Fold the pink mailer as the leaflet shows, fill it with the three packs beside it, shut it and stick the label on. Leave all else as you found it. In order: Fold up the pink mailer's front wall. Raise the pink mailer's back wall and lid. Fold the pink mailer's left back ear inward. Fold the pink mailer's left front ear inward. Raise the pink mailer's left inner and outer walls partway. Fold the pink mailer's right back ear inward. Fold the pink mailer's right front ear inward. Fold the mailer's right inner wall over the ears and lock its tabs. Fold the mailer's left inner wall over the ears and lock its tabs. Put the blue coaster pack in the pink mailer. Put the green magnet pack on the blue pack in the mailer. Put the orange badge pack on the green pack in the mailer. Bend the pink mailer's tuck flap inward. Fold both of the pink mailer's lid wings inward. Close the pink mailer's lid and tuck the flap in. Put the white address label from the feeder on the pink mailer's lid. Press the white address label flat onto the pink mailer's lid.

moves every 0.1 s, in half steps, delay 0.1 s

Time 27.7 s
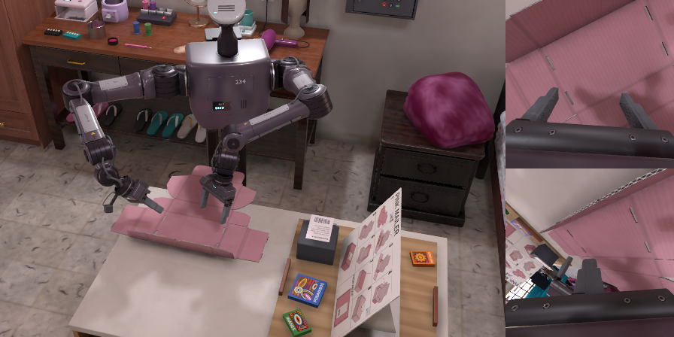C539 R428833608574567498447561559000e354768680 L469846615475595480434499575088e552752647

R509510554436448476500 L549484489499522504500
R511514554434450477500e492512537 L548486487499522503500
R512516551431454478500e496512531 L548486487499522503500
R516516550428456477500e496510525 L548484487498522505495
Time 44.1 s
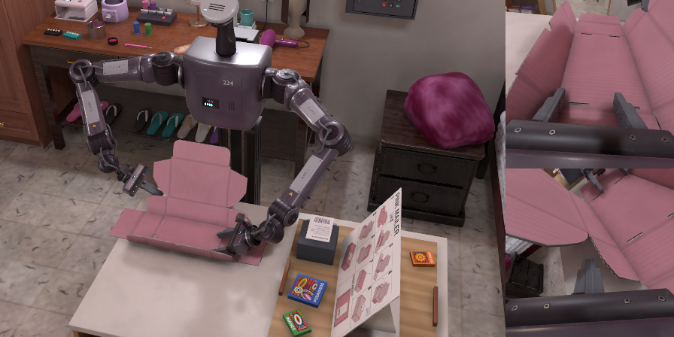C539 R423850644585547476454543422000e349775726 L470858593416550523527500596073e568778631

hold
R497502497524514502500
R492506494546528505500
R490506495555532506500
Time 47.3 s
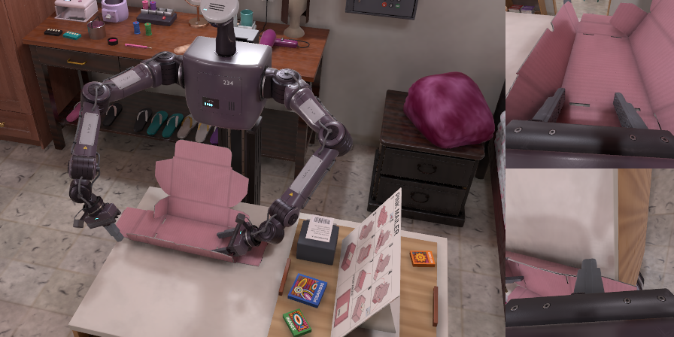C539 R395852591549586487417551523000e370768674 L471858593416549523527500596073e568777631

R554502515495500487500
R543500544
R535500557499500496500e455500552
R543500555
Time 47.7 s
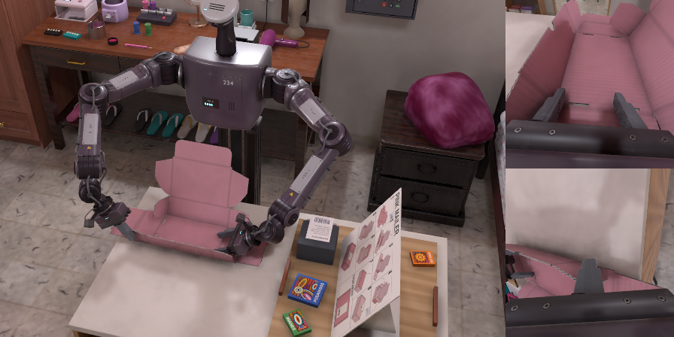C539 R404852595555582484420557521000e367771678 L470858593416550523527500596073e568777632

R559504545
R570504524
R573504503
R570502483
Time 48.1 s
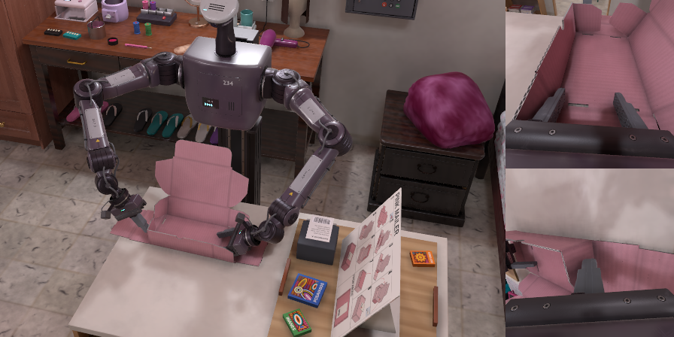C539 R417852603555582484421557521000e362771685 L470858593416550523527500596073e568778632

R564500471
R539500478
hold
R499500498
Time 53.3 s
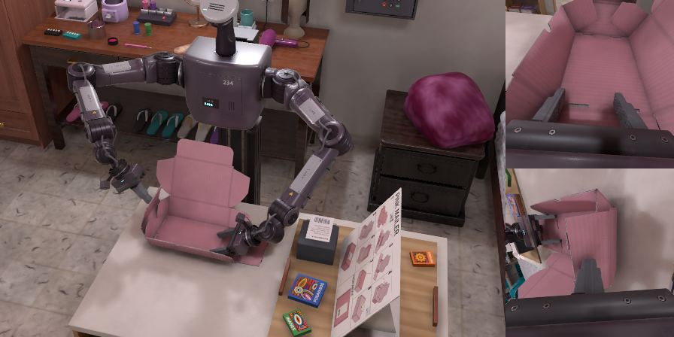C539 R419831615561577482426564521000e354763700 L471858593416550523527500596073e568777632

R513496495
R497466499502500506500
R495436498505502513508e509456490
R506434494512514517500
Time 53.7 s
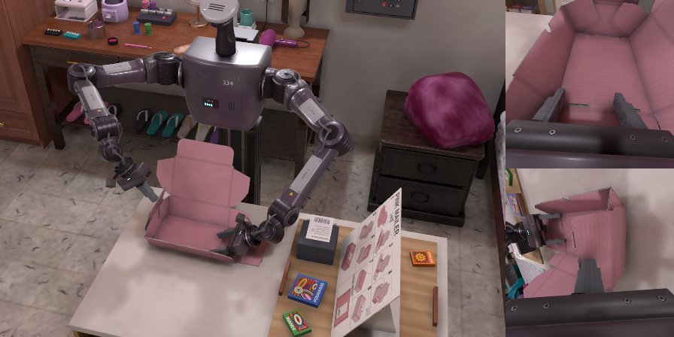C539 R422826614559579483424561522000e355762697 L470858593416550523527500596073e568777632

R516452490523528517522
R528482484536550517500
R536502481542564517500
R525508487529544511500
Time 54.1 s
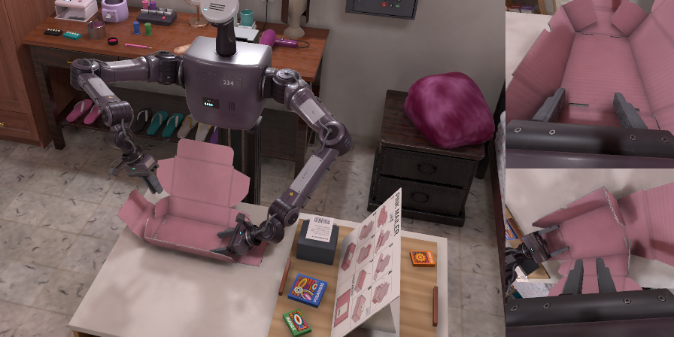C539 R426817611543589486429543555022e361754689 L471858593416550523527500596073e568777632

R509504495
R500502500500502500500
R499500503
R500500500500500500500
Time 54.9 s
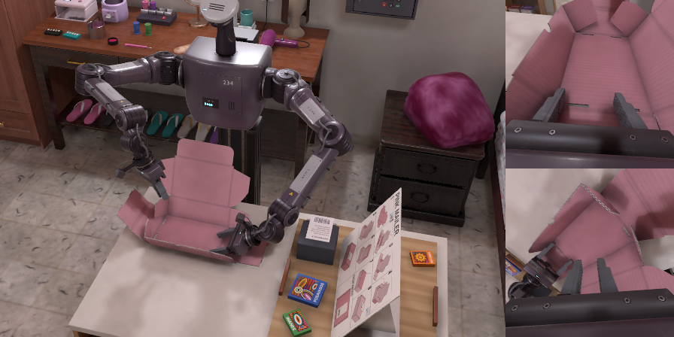C539 R431823609533594489451527583022e367753680 L470858593416550523527500596073e568777631

R540578486533590516540e568512435
R531592491528584518529e568518442
R521602493519572519515e567530449
R511602496513548512500e550538463
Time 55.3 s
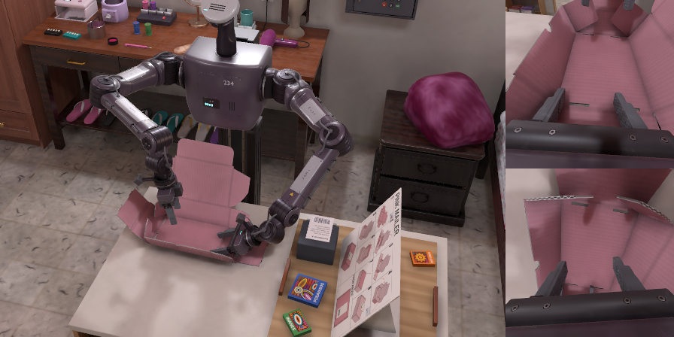C539 R439842607515599495511504599070e381757667 L471858593416549523527500596073e568777632

R504590499506524506500
R500562500
R498536501
R497526499
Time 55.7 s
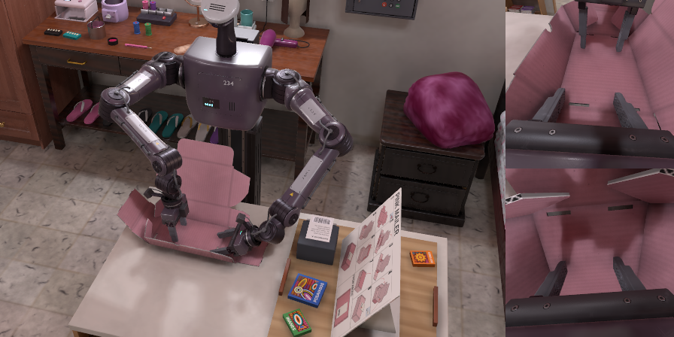C539 R440859606510599497528500596070e388765661 L471858593416549523527500596073e568777632

R500526500 L510536509499498490493
R500524500 L515512505498498488500
L523486500501498485471
L536470500511490471500
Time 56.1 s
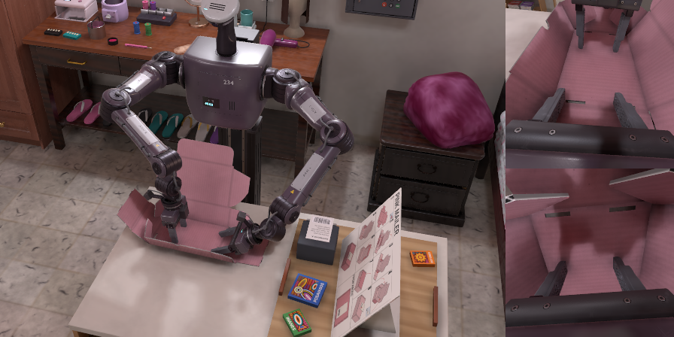C539 R440860606510600497528500596070e389766661 L473858594418553523526499597069e569776632

L547466502519478457463
L558478507527464450500
L567488508533454450475e516454515
R500524500 L574494510538446450500
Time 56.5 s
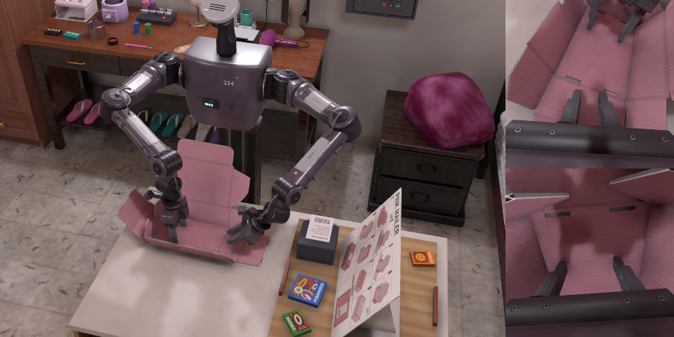C539 R440860606509600497528500596070e389766661 L484852595434573518502478597018e574765635

L576496515542440451489
L570500536545436459500
L558502562545434467500
L545504584546436475500
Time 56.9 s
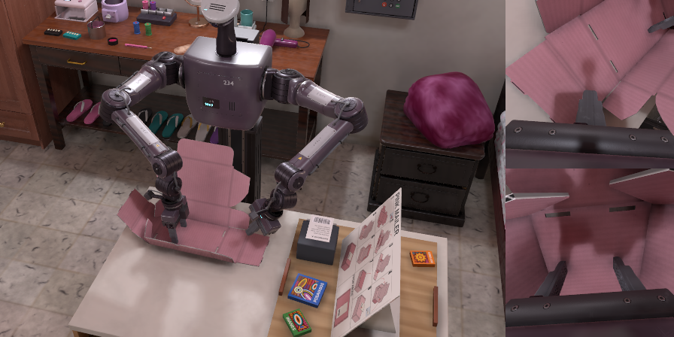C539 R440860606509600497528500596070e389766661 L501851601453587517449457574000e579760639

L528502596548438485500
L504504590545444496500
L481506571541454509500
L458504530531472516500
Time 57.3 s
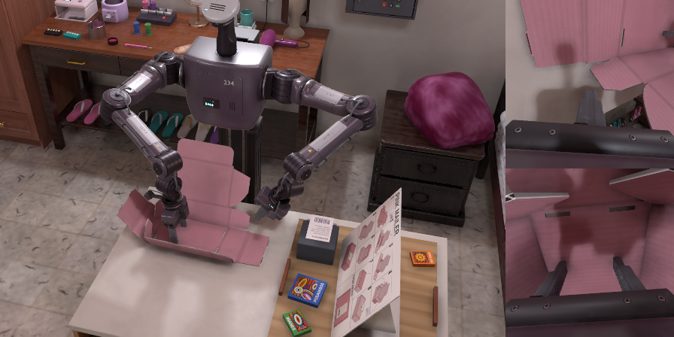C539 R440860606509600497528500596070e389766661 L505852621450583526421444527000e590764649

L445504490517486519500e479504478
L448502457509494514500e466500459
L459500438503498508500e460502455
L454502436501498510500e457506456
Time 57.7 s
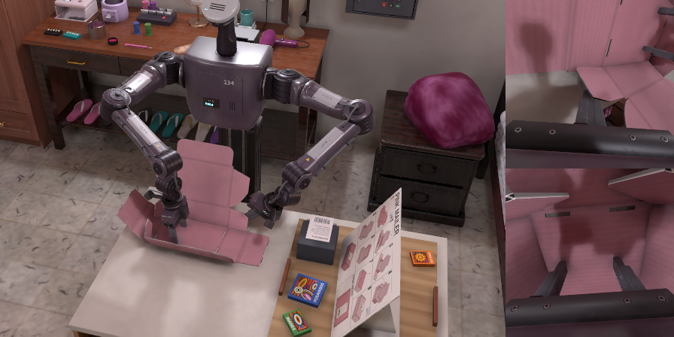C539 R440860606509600497528500596070e389766661 L495852617438573530426433511000e587766646

L443504446503498514500
L429504468505498513500
L424502489505496513500
L426500514501498508500
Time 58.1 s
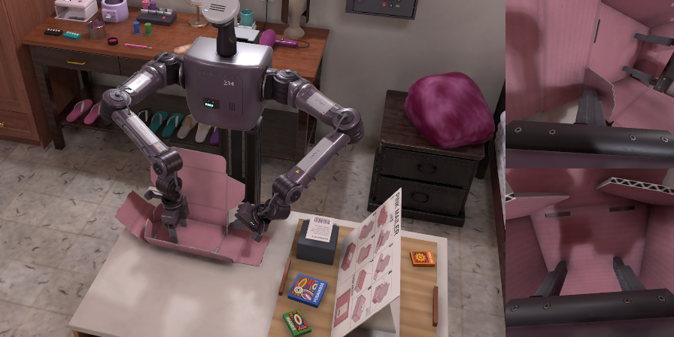C539 R440860606509600498528500596070e389766661 L482852608431565532433426507000e578769637

L436500529
L459500523
L486500507
hold
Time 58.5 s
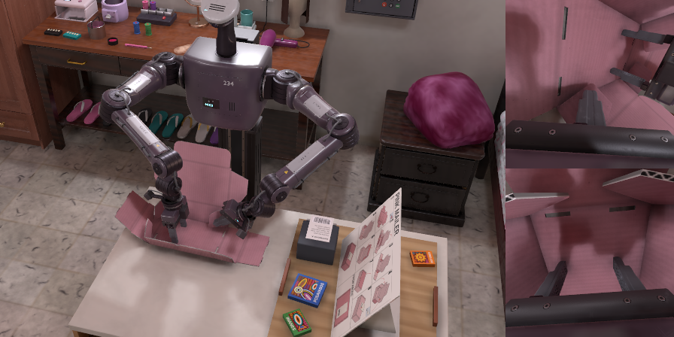C539 R440860606509600497528500596070e389766661 L470852612430564531435425507000e574772634

hold
hold
hold
L499504498
hold
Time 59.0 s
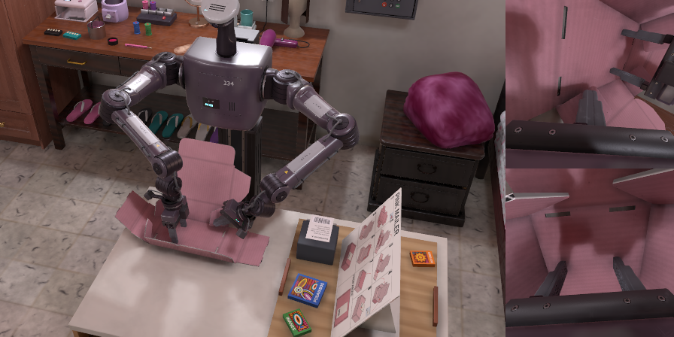C539 R440860606509600497528500596070e389766661 L471852612429564531435424507000e574772635

L497502499
L497502499
hold
hold
L497500492
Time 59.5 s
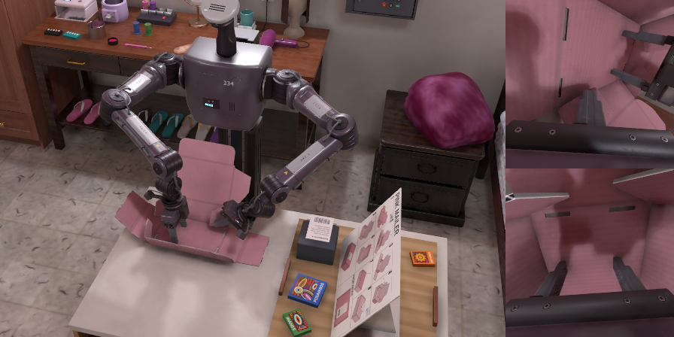C539 R440860606509600497528500596070e389766661 L471853612429564531435425507000e573772634

L500500481499500498500
L521500452491500493500
L545500424480502486500
L567500414476502481500
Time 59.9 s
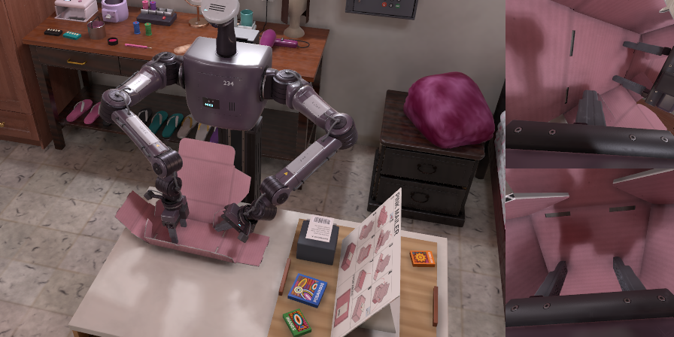C539 R440860606509600497528500596070e389766661 L474853604432568528432428511000e572771633

L579500419475502477500e493460498
L573500412480502473500e474458486
L556500401485500471500
L526502395492500477500
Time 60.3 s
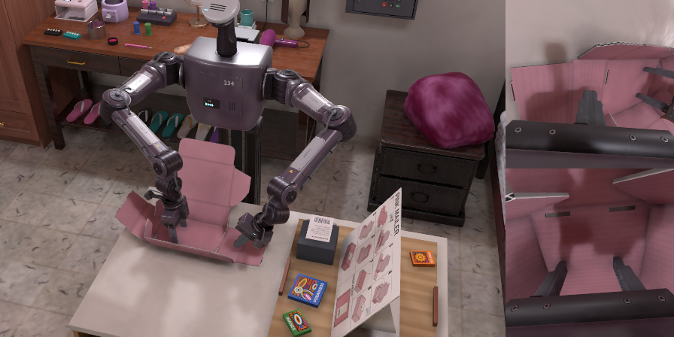C539 R440860606509600497528500596070e389766661 L490853584446583516421444523000e569763632

L498500399495500487500
L469502424499500498500
L448500457503500508500
L449502501502500512500
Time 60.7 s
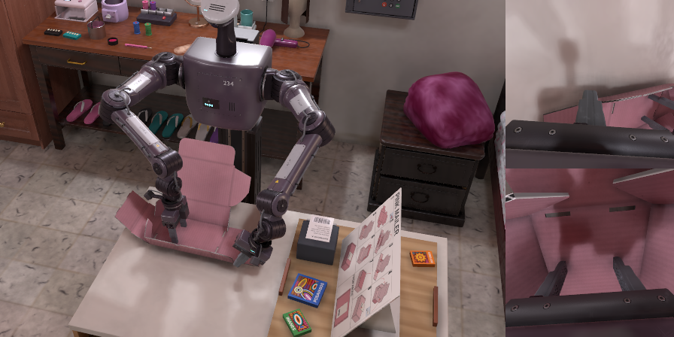C539 R440860606509600497528500596070e389766661 L488853565452586514417449524000e551762624

L460502538503500514500
L483500559
L499500568
L491502571501500502500
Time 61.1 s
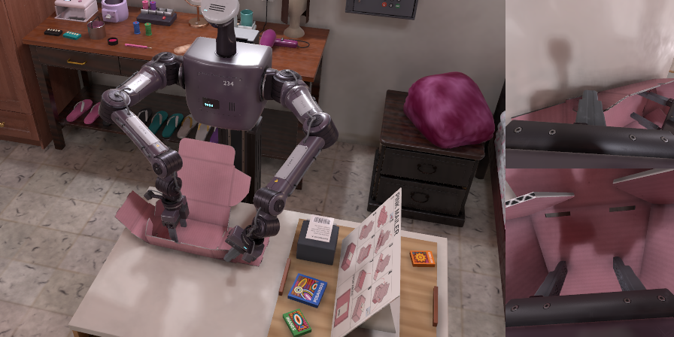C539 R440860606509600497528500596070e389766661 L482852574445582516421443523000e554765625

L473504567
L454502555
L440502540
L432502522
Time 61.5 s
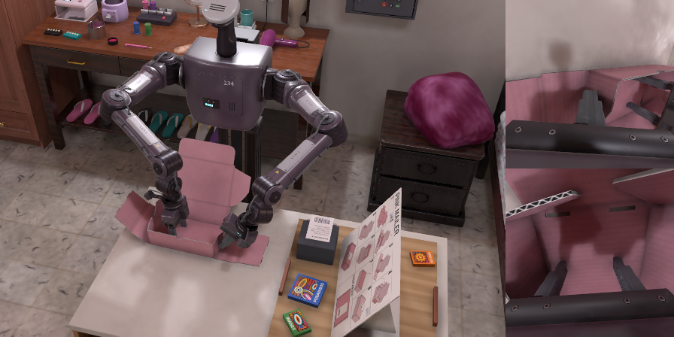C539 R440860606509600498528500596070e389766661 L475852587445582516421443523000e562765628

L432502507
L455500499e466500487
Le485494495
hold
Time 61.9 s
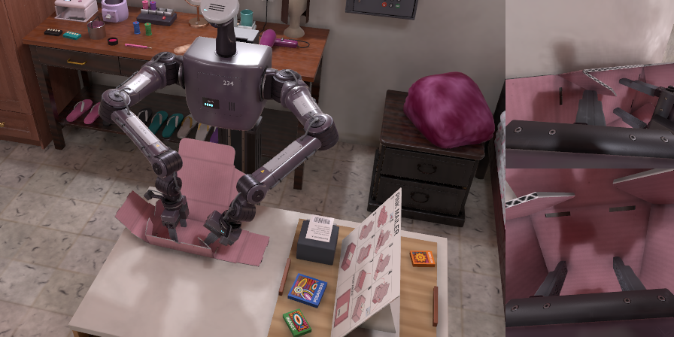C539 R440860606509600497528500596070e389766661 L464853589445582516421443523000e555766625

hold
hold
hold
hold
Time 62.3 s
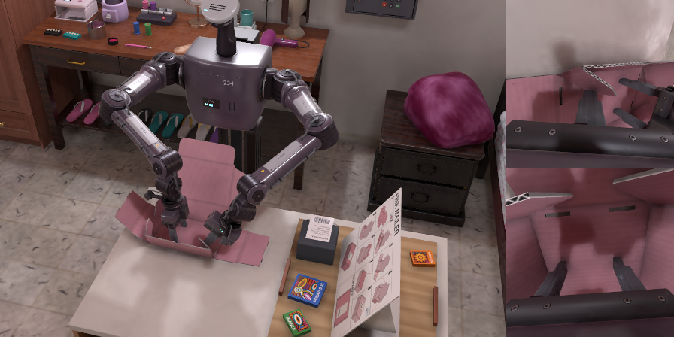C539 R440860606509600497528500596070e389766661 L464853589445582516422443523000e555766625

L499500498
hold
hold
L499502498
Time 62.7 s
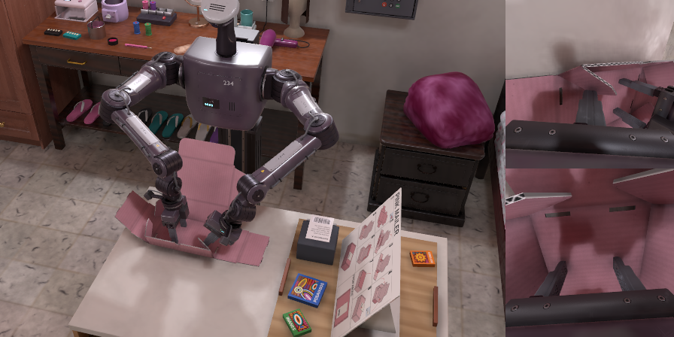C539 R440860606509600497528500596070e389766661 L464852589445582516421443523000e555766625

hold
L514502510499500496500
L541502532497500492500
L567500533497500486500
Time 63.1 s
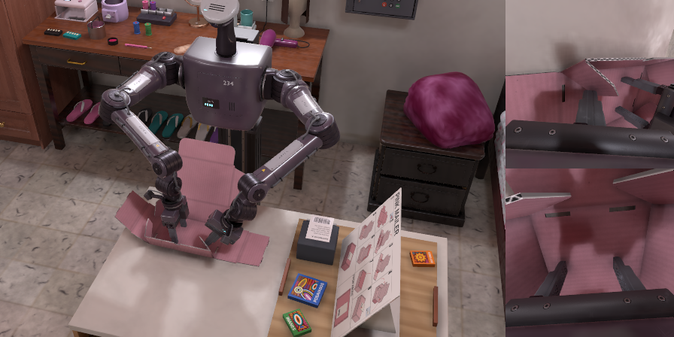C539 R440860606509600497528500596070e389766661 L466853591446583515420444524000e556765626

L587500518495500480500
L597500497493500475500
L605504484492502471500
L610504476490506465500
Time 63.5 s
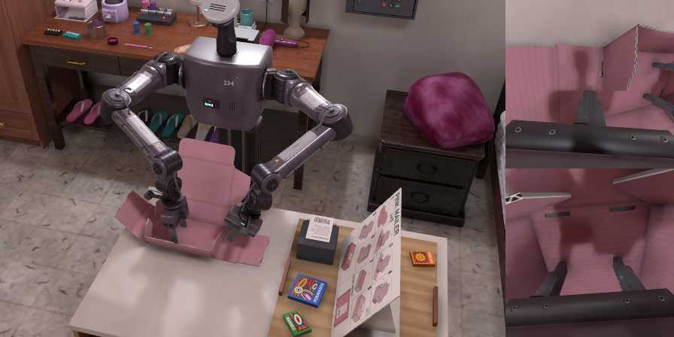C539 R440860606509600497528500596070e389766661 L486853593460591511413459526000e566761631

L610506476488508460500
L604508476487510458500
L592512478488512460500
L566516483491510469500
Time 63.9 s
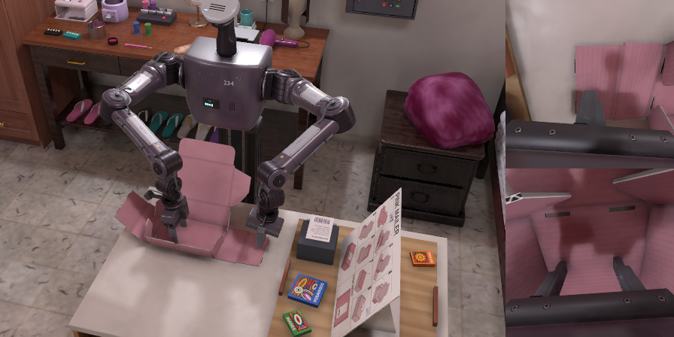C539 R440860606509600497528500596070e389766661 L510854588489599503407488534000e568755632

L533522490494506483500
L508524497e491514493
L496522499499500498500e495522493
L494514500e498522494
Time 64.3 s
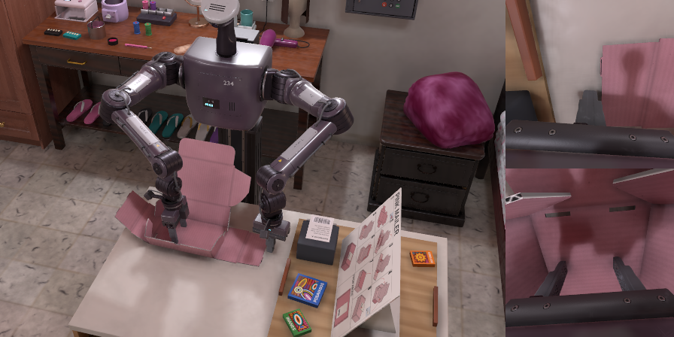C539 R440860606509600497528500596070e389766661 L517859587500600500408500538000e566755631

L492508503e496516495
L488506502e494510496
L482504504
L484498503492500503500
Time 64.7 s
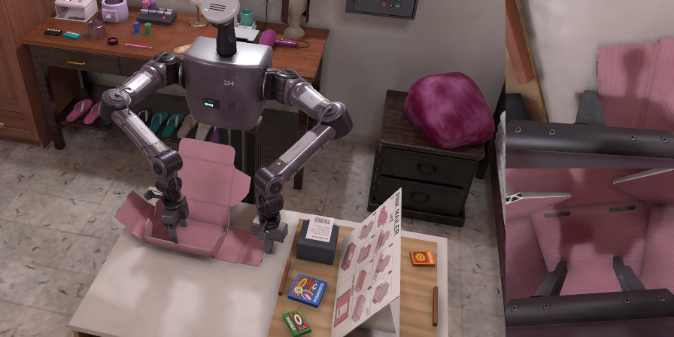C539 R440860606509600497528500596070e389766661 L515861587500600500407500538000e565759630

L488494502480502509500
L488492502464500519500
L486490503453494529500
L485486505457488539500
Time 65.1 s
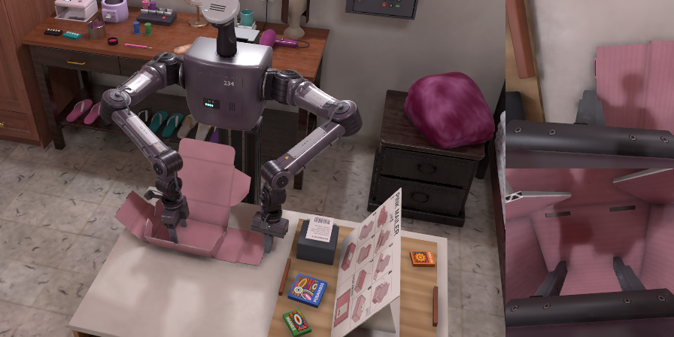C539 R440860606509600498528500596070e389766661 L514860587492597479407500537000e574760635

L483484506474484545500
L481482507491486546500
L479482507503494544500
L476476504508512533500
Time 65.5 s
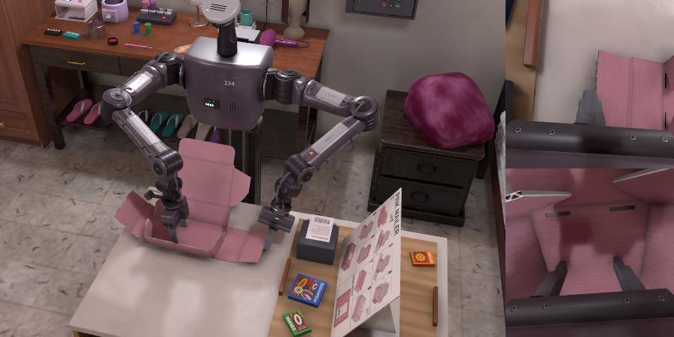C539 R440860606509600498528500596070e389766661 L513856587466585461407475527000e592766652

L473468503506534517500
L465458504515538507500
L460452506537522502500e460466446
L455448510556510501500e438456429
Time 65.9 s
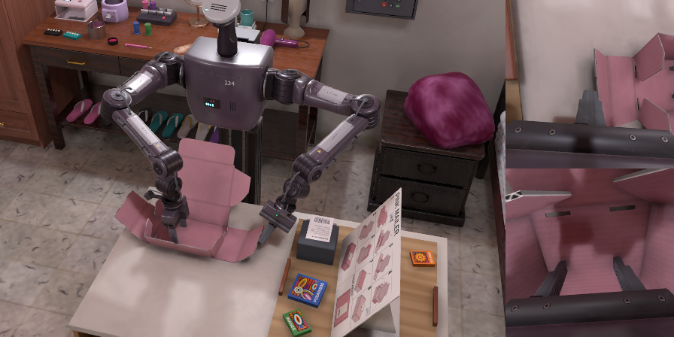C539 R440860606509600497528500596070e389766661 L508849588450584479417461540000e594766654

L446446515565506504500
L438444518555504512500
L435446519531502523500
L433454522513500523500
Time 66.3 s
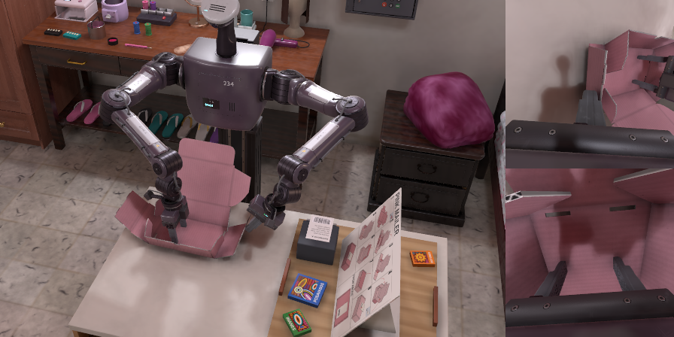C539 R440860606509600497528500596070e389766661 L496837591445582515421443524000e580759640

L430466523
L425480522
L423494521
L441502515
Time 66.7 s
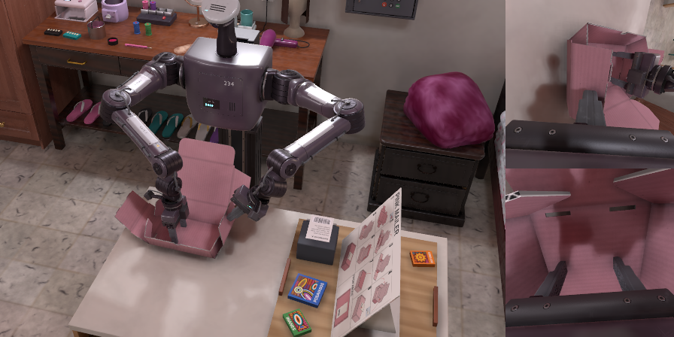C539 R440860606509600497528500596070e389766661 L481830596439577517426436522000e577760638

L473502508
L494502500501500502500
hold
hold
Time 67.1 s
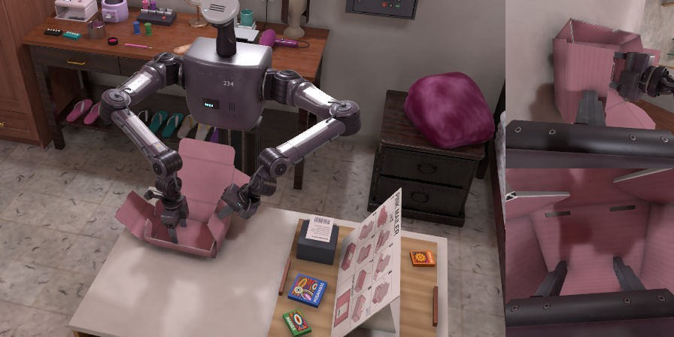C539 R440860606509600497528500596070e389766661 L475831598438577518427436522000e574760636

hold
L540504488498500494500e510486509
L582508475497500491500
L592518471497500484500
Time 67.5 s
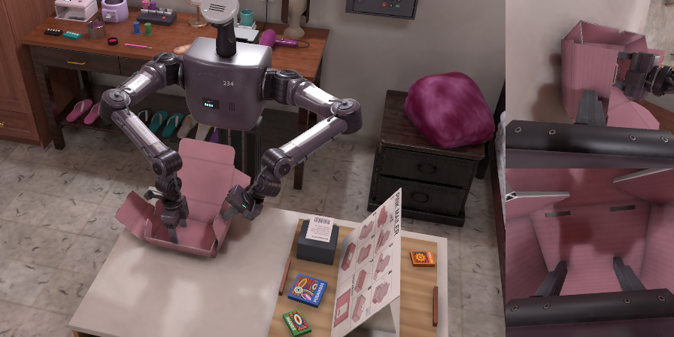C539 R440860606509600497528500596070e389766661 L482831596440578517425438522000e576759637

L583532477494500477500
L571540479493500475500
L561540487497500473518
L555532506517502475500
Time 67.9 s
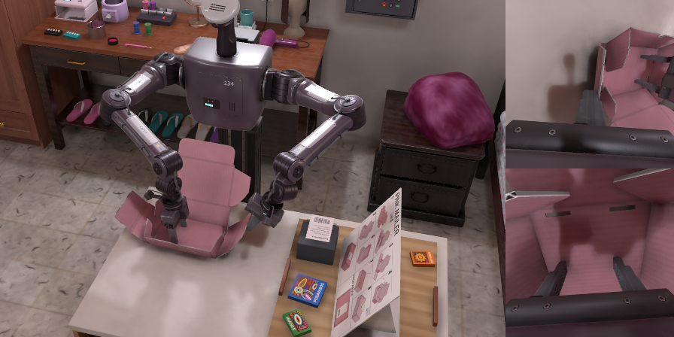C539 R440860606509600497528500596070e389766661 L500838591454588514416452524000e578757639

L549520525535502479540
L545512537548502479500
L541504538550502480500
L521498524532500489500
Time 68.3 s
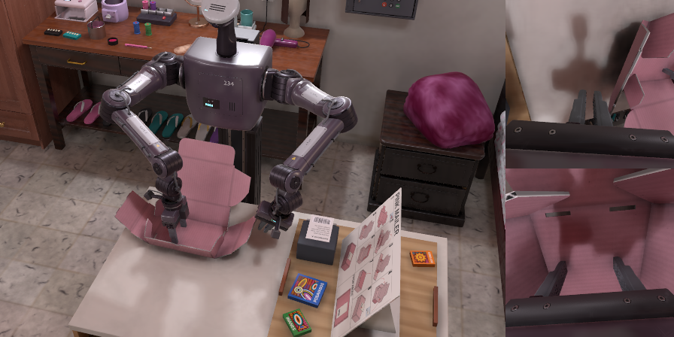C539 R440860606509600497528500596070e389766661 L511843597469587539409461514018e569755633

hold
hold
hold
hold
